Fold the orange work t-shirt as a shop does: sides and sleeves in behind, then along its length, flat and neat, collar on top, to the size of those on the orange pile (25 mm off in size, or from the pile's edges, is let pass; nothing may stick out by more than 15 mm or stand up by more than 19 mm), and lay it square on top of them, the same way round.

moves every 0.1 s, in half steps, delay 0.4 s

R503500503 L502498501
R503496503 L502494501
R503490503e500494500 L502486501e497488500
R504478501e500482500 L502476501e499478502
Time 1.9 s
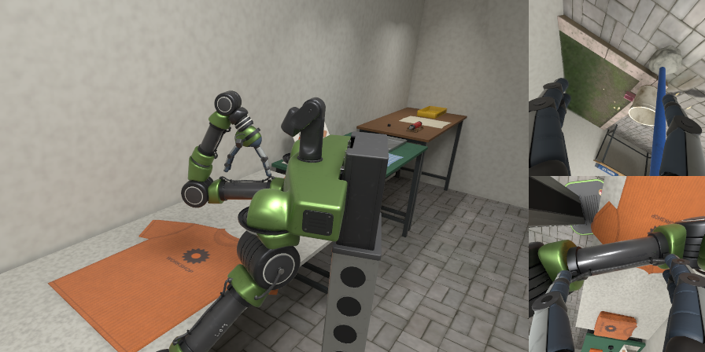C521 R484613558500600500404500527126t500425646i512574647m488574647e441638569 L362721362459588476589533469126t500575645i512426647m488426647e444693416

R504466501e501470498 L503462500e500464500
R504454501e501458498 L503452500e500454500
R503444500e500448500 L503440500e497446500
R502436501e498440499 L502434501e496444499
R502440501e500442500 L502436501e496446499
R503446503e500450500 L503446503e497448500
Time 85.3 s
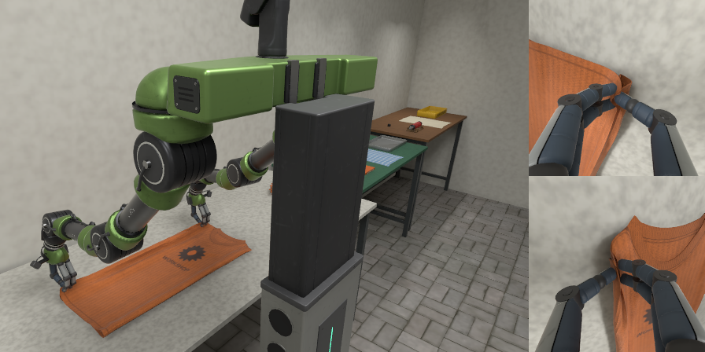C521 R431706631523596482575471440001t500492642i512509645m488510645e482617566 L336706513523596483413528541000t500505641i512492644m488493644e405627463

R497506500503500503500e473434535 L496510505
R500500497e479448524
hold
hold
hold
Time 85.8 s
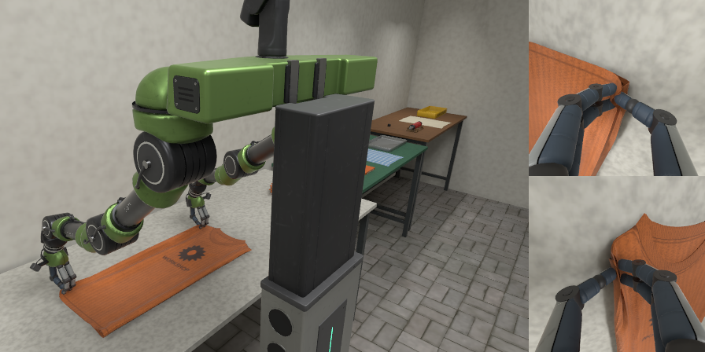C521 R430709633521596483575473440001t500492642i512509645m488510645e479611570 L335709515523596482414529542000t500505641i512492644m488493644e403623466

hold
hold
hold
hold
hold
hold
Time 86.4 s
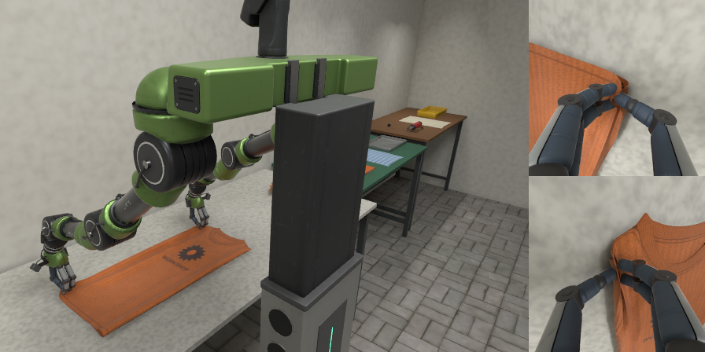C521 R429709633520597484575474440001t500491642i512509645m488510645e476604573 L334709515523596482414529542000t500505641i512492644m488493644e401621467

B503500500
B510500500
B517500500
B518500500
B511500500
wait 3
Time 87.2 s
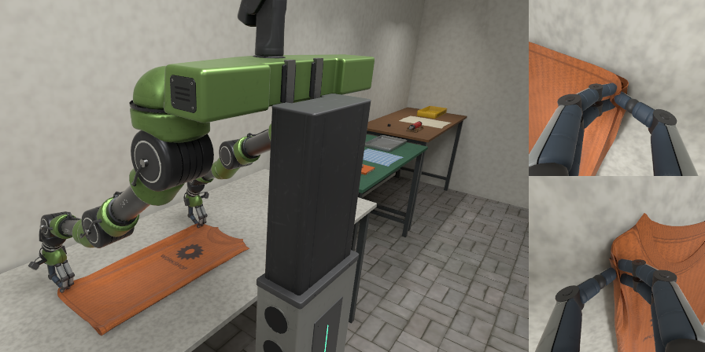C521 R426709636520597484576474440001t500491642i512509645m488510645e474604575 L331709518523596482414529542000t500505641i512492644m488493644e398621470

L507496492
hold
hold
R501498496
hold
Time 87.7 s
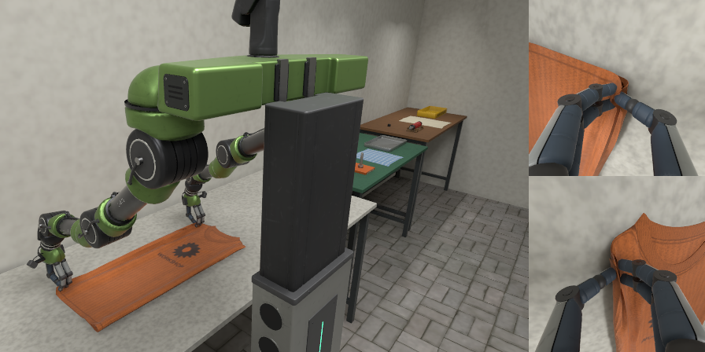C521 R425709637520597484576474440001t500491642i512509645m488510645e471604577 L330709519523596482414529542000t500505641i512492644m488493644e397622471

hold
hold
hold
hold
hold
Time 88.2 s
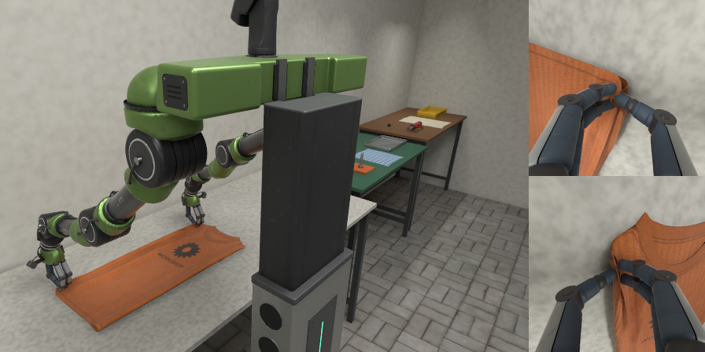C521 R424709637521597484575474440001t500491642i512509645m488510645e471604577 L329709519523596482414529542000t500505641i512492644m488493644e396621471

hold
hold
hold
Rt500522487i500481491m500481491e509526487 Lt500481489i500518491m500517492
Rt500510495i500492496m500491496e517546478 L503496497t500493497i500507497m500506498
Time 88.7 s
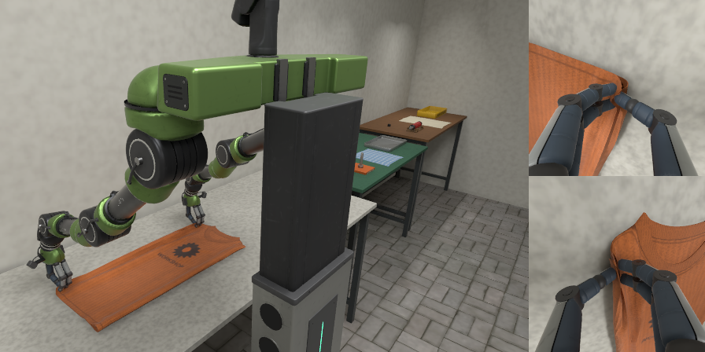C521 R424709637520597484575474440001t500491642i512509645m488510645e471604577 L330709519523596482414529542000t500505641i512492644m488493644e396621471

R505494494502500501500t500495502i500504501m500504501 L503496497502500501500t500508503i500495501m500494502
Rt500489503i500509502m500508502 L503494497t500513504i500491502m500490502
R504492495t500486504i500511502m500511502 L503494497502500501500t500517504i500487502m500486502
R502492494502500501500t500490502i500508501m500507501 L501494498502500501500t500510503i500492502m500491502
Rt500494500i500506500m500506500 L500494500503500503500t500507501i500493501m500493501
R502494494502500504500t500497500 Lt500504500i500495500m500495500
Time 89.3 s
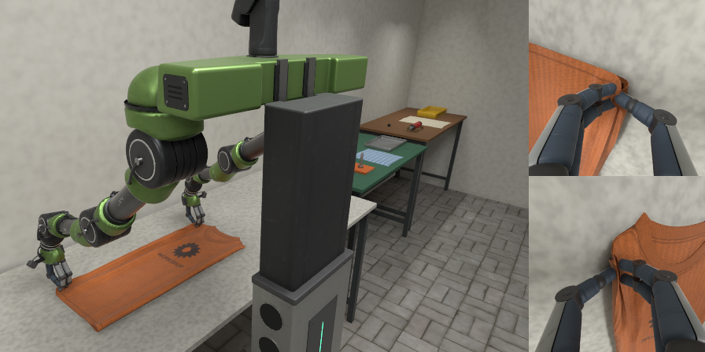C521 R424709637520597484576474440006t500489643i512512645m488512645e475612573 L329709519523596482414528542002t500509642i512490645m488491645e397622471

Rt500497500i500504500m500504500 L501494498
R503494497t500496500i500504500m500504500 L501494498500500503500t500503500i500497500m500497500
R501494498502498501500t500497500 Lt500503500i500497500m500497500
R501492498t500497500i500504500m500504500 L503496497t500504500i500496500m500496500
R503486497502500501500t500497500i500504500m500504500 L503488497502500501500t500504500i500496500m500496500
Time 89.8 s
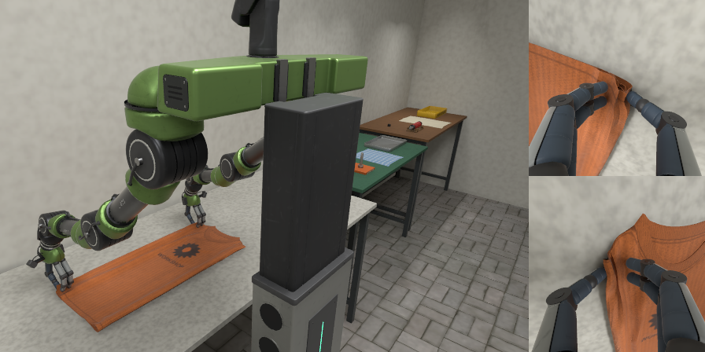C521 R424708637519597485576476439029t500476646i512522646m488522646e477616571 L329709520522596483414527542029t500524646i512478647m488477647e398623470

R503476497t500496500i500504500m500504500 L503476497t500504500i500496500m500496500
R504464495503500503500t500496500i500504500m500504500 L501462498505498504500t500504500i500496500m500496500
R504452495505500507500t500496500i500504500m500504500 L503452497505498507500t500504500i500496500m500496500
R505442494506500508500t500496500i500504500m500504500 L503444497506500508500t500504500i500496500m500496500
R504436495508500509500t500496500i500504500m500504500 L503438497508500509500t500503500i500496500m500496500
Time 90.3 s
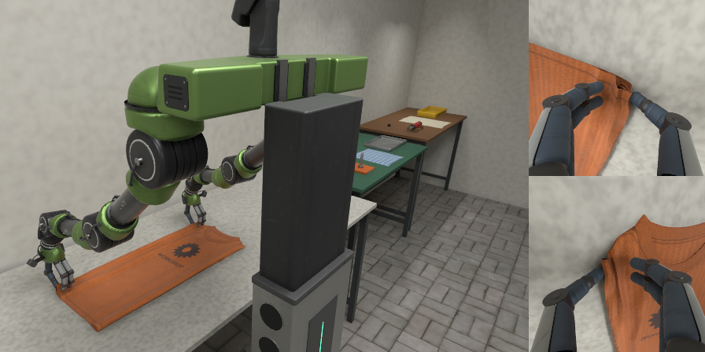C521 R424707637518597486577477440038t500472646i512527647m488527647e477617570 L329708520521596483413526542038t500528646i512473647m488473647e398624469

R504434495508500509500t500496500i500504500m500504500 L503436497508500509500t500504500i500495500m500496500
R501440496506500508500 L504442495506500508500
R501458496505500507500i500502500m500502500 L503458497m500498500
R500478497 L503478497503500503500i500499500
Lm500499500
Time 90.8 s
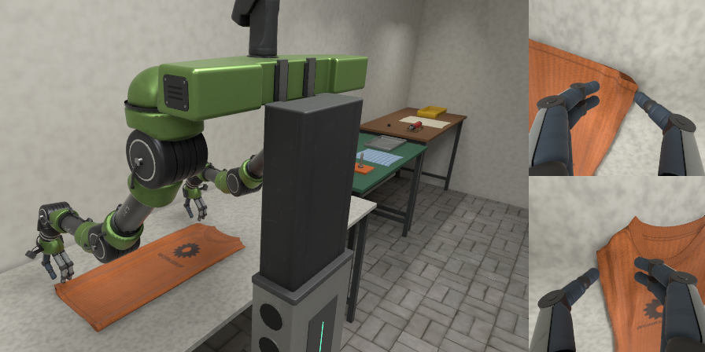C521 R424698637514598489577483439049t500466646i512533647m488533647e482626564 L329698520516598487412520543049t500534646i512468647m488467647e403630465

R501498498
L501498498
L501498498
hold
hold
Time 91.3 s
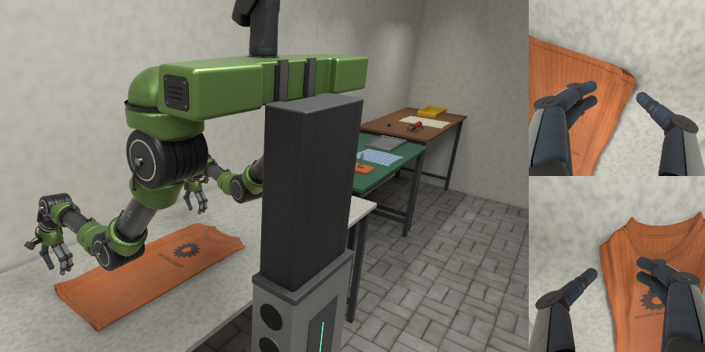C521 R424690637509599493578488438055t500463646i512535646m488535647e485630561 L329691519512599490411515543055t500537646i512464647m488465647e406633463

R500500500
hold
hold
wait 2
R498504499t500501500i500499500m500499500 L500506500t500499500i500501500m500501500
R497514500i500499500m500499500 L497514503502500501500m500501500
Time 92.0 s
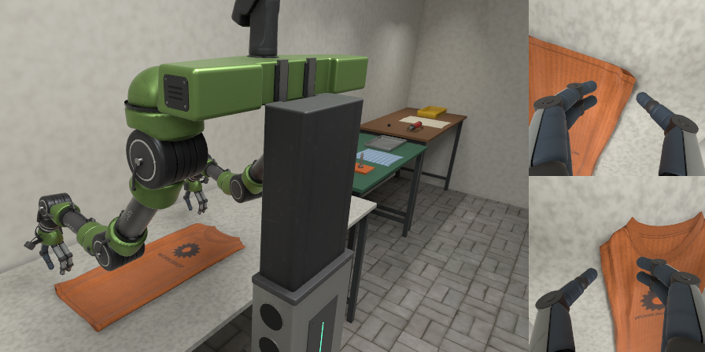C521 R424691637509599493578488438055t500463646i512535646m488535647e485630561 L329691519512599491411515543055t500537646i512464647m488464646e406633463

R493524502502500501500t500505500i500497500m500497500 L493524505503500503500t500495500i500504500m500503500
R492530503503498503500t500502500 L492530506505500504500t500498500i500503500
R489534504t500506499i500495500m500495500 L492536506503500505500t500494499i500505499m500505499
R489538504502498504500t500501500i500498500m500498500 L491538508505498507500t500499500i500501500m500502500
R489540504503500505500 L491540508506498505500
R489542504t500499500 L491542508506498505500t500500501i500500501
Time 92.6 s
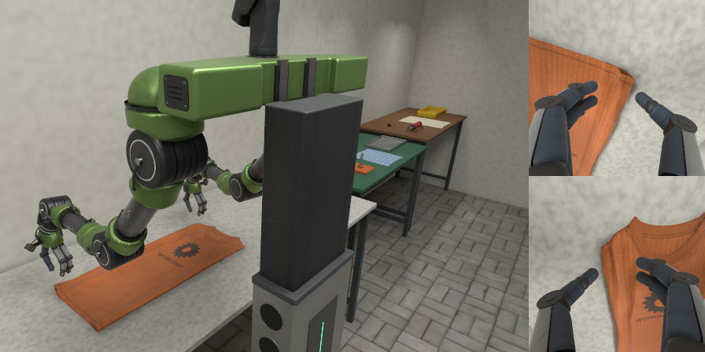C521 R423693638509599493578488438051t500466646i512534647m488534647e484629561 L329693520512599491411514544051t500534646i512466647m488466647e406633463

R489538504505500504500 L491540508506500505500i500501500m500501500
R489536504503498503500t500501500m500499500 L492538506t500499500i500501500m500500501
R493530502503498503500t500504499i500497499m500497499 L493532505505500504500i500502499m500502500
R496524502t500500501i500499500m500499500 L495524503i500501500
R497514500t500500501 L496514502502498504500i500501500
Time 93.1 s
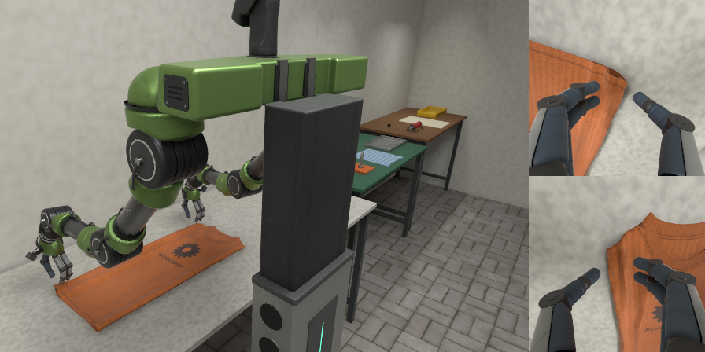C521 R420702639507600494579491439046t500468645i512531647m488531647e483627563 L326702522508600495410510543047t500532646i512468647m488468646e405632464

Rt500499500
L501500498502500501500
hold
hold
hold
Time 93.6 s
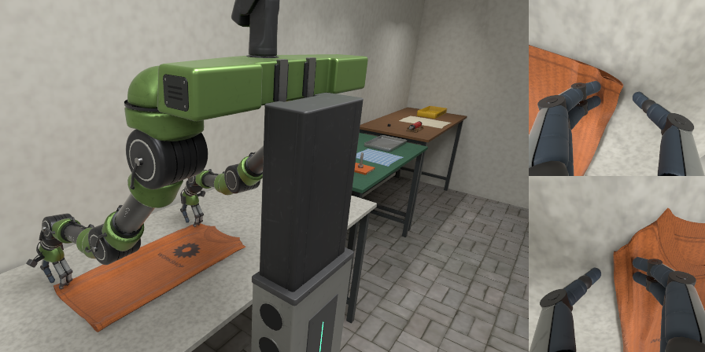C521 R419708640505600496579493439044t500469646i512530646m488530647e480623566 L324708524505600497410506543044t500531646i512470647m488470647e403630465

R503498497 L501500498
R503500497 L501502498
R503502497 L503504497
R503504497 L503506497
R503504497 L503506497
R503504497 L503506497
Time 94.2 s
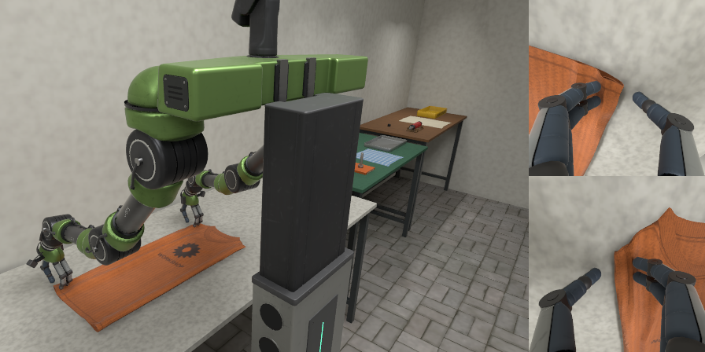C521 R418708640505600496579493439044t500469645i512530647m488530647e480623566 L324708524506600497410506543044t500531646i512470647m488470647e403630465

R503504497 L504506498
R503504497 L504508498
R503504497 L503508500
R504504495 L501508498
R503504497 L503508497
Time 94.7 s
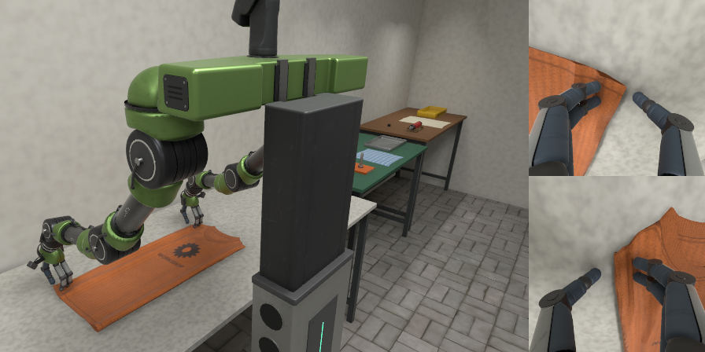C521 R419709640505600496579493439044t500469645i512530647m488530647e480622567 L324710524506600497410506543044t500531646i512470647m488470647e403630465

R503504497 L503508497
hold
L503506497
Rt500500501
Ri500499500 Li500501500
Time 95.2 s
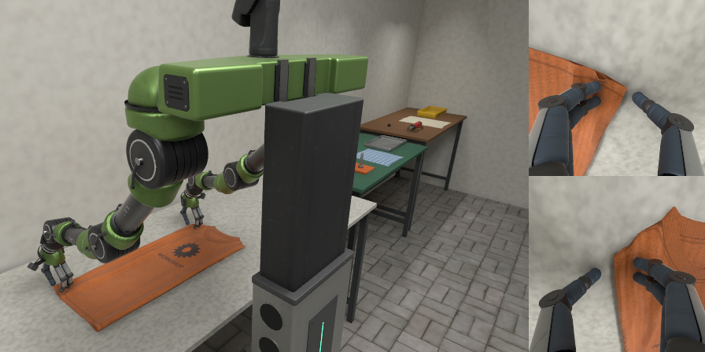C521 R419711640505600496579493439044t500469645i512530646m488530647e479621568 L325711524505600498410506543044t500531645i512470647m488470646e403629466

Rt500499501 Lt500501500
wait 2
R504504495t500502500i500499500m500498500 Lt500498500i500502500m500501500
R505504494t500506498i500495499m500495499 L504504495t500492498i500506499m500506499
R507504492t500514496i500490498m500490498 L507504495t500484495i500512497m500512497
R508502491t500522493i500483496m500483496 L508504494t500475490i500520494m500521494
R507500492t500520493i500483496m500483496 L508502494t500479492i500519495m500519495
R508500494t500515495i500486496m500485496 L507502495t500489497i500511498m500512498
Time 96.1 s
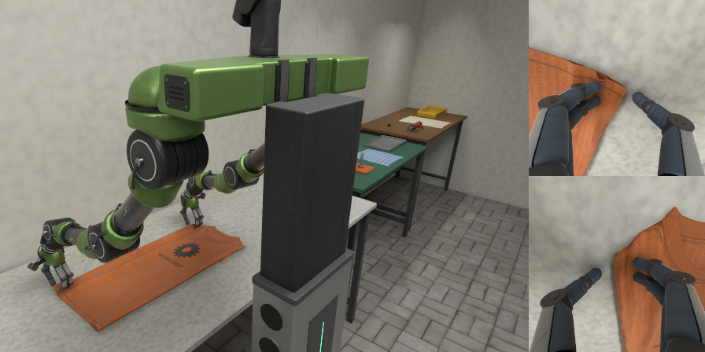C521 R419711640505600496579494439043t500470645i512530646m488530647e479620568 L325711524505600498410506543044t500531645i512470646m488470646e402629466

Rt500505500i500493499m500493499 L507500495t500498502
R508500494t500497504i500499502m500499502 L507502495t500502504i500500502m500501502
Rt500496504i500500502m500501502 L507504495t500503504m500500502
R507502492t500493504i500503502m500504502 L507506495t500507504i500496503m500496503
R507504492t500492503i500505502m500505502 L508506494t500509504i500493503m500493503
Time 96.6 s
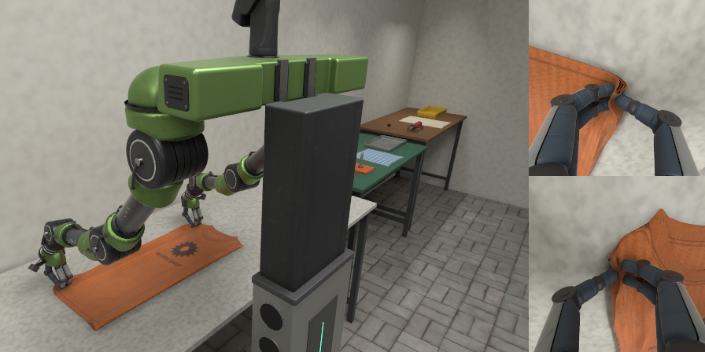C521 R420711639505600496579493439002t500493638i512512643m488512643e480623566 L326712523506600497410506543000t500506638i512489642m488489642e404631465

R507504492t500492503i500506502m500506502 L508506494t500510504i500492504m500491504
R508504491t500496502i500503502m500503502 L511506494t500505502i500494503m500494503
R509506492t500501500i500501501 Lt500501501i500496502m500497502
R509506492t500510496i500494498m500495499 L511508494t500493498i500502500m500503500
Rt500519491i500487495m500488496 Lt500486494i500508497m500509497
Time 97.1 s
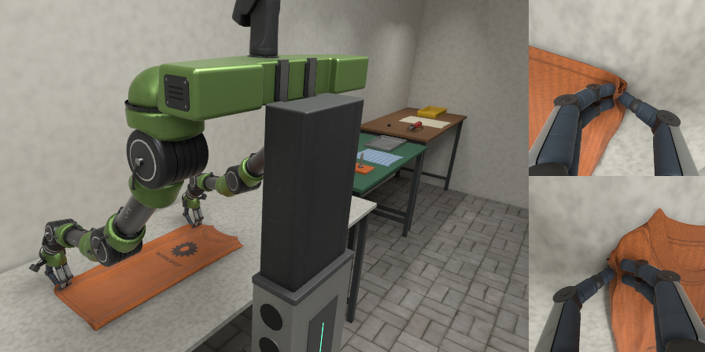C521 R420711639505600496579494439009t500486644i512513645m488513644e481624565 L326712523505600498410506543006t500513643i512489643m488490644e405631465

R507504492t500526485i500480491m500481492 L510506495t500477488i500516494m500516494
R507502492t500523486i500480491m500481491 L507504495t500478487i500517493m500517492
R507504492t500522487m500481491 L507504495t500477486i500518492m500518491
R507504492 L508506494t500477486
Rt500522487i500481491m500481491 L508506494i500518492m500518492
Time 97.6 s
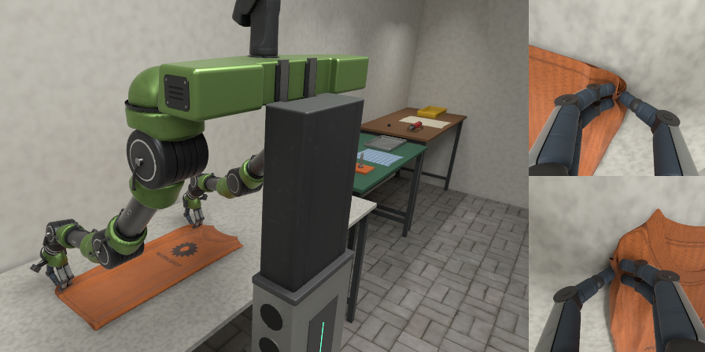C521 R421711638505600496579494439003t500491642i512511644m488511644e482626564 L327712522505600498410506543002t500510643i512490643m488491644e406632464

R507504492 L508504494t500477486
L508506494
R505504494 L507506495t500476485i500518491m500518491
hold
hold
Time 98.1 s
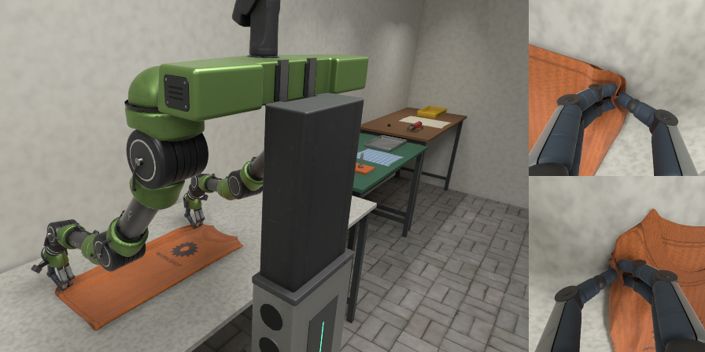C521 R422711637505600496579494439000t500492641i512509644m488510644e483627563 L328712522505600498410506543000t500508641i512493643m488494643e407633463

hold
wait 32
R507490495506500508500 L505492494503500508500
R508474494511500515500 L506476490508498515500
R512460492i500480490 L508460488
R511448491 L508448488
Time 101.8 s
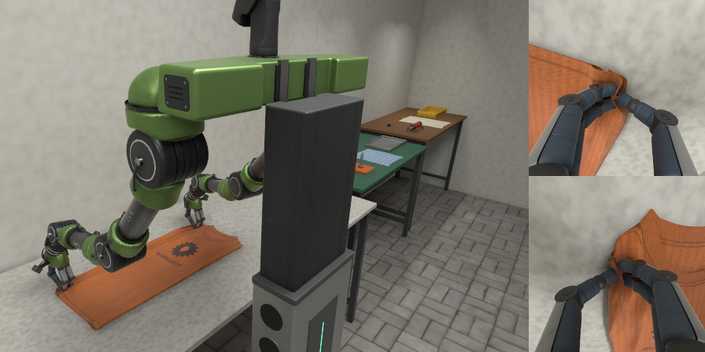C521 R423711637505600496579494439000t500492641i512509644m488509644e484628562 L329712522505600498410506543000t500508642i512493643m488494643e407634463

R511444494m500481491 L508442488
R511442494498498499500 L506444487498500499500
R512442492 L506440487497498497500
R515438489t500521487 L510438485
R519436487498498499500 L514436483
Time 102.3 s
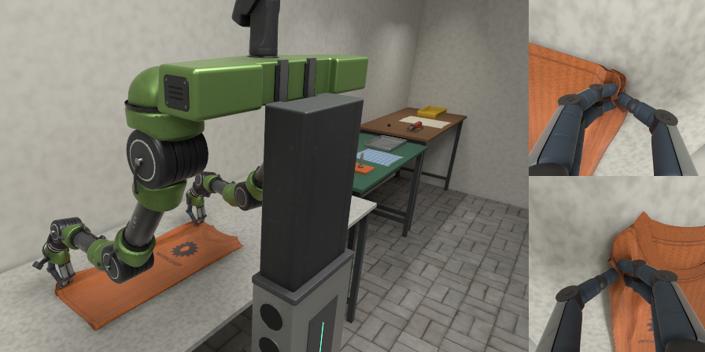C521 R424704636499600501579502439000t500494640i512509644m488509644e490635555 L330704520499600501409498542000t500507641i512493643m488494643e414639458

R522434484498496499500 L520436480498498499500
R524434481 L523434480498496499500
R525432480500496500500 L525434480
R527432478500496500500 L527432478501496498500
R529434475 L529432475500496500500
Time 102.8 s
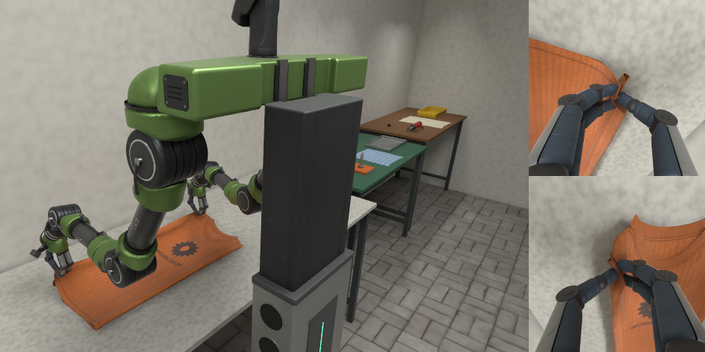C521 R427693634499600500580501440000t500494640i512509644m488509644e492637553 L332693517500600500409500542000t500507641i512493643m488494643e415640456

R534434473498496499500 L532434472500496500500
R536436470498496499500 L536438470498496499500
R540438469500496500500 L539440470498496499500
R542440467500496500500 L542440467500496500500
R544444464500496500500 L544444464500496500500
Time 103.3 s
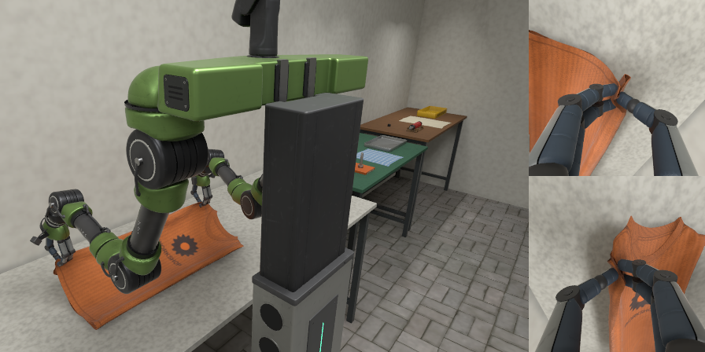C521 R432679630499600500582501443000t500494640i512509644m488509644e495640550 L337679513500600500408500539000t500507641i512493643m488494643e419643453

R546444463498496499500 L546444463500496500500
R548448462498496499500 L547448461498496499500
R548450462498496499500 L547450461498496499500
R548454462 L550456461500496497500
R550458461498496499500 L550458461500496497500
